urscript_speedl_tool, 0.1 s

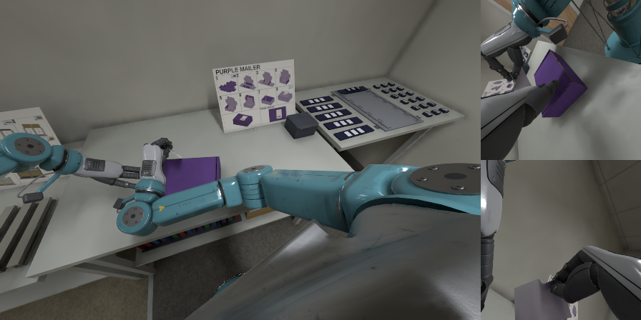R -232 360 351, 3 47 88, 2 -88 47, 0, tips 15 38 124, 21 48 125, 4 48 125. L -398 450 289, -24 94 26, -95 -17 -27, 28, tips 55 -104 74, 26 -142 98, 7 -151 105. Base. Head -33 50. Camera 558, 0 77 64, 100 0 0

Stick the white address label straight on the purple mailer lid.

speedl(in_tool([-0.048, -0.026, -0.030, 0.00, 0.00, 0.00]), a=5) # right
rq_move(255) # right
set_thumb([-0.011, -0.013, 0.003]) # right
set_index([0.001, 0.010, 0.003]) # right
set_middle([0.000, 0.000, 0.000]) # right
speedl(in_tool([-0.095, 0.032, -0.006, 0.05, -0.01, 0.11]), a=5) # left
rq_move(176) # left
set_thumb([0.000, 0.000, 0.000]) # left
set_index([0.006, -0.012, -0.009]) # left
set_middle([0.000, 0.000, 0.000]) # left
set_base([0.000, 0.000, 0.00])
set_head([0.00, 0.00])
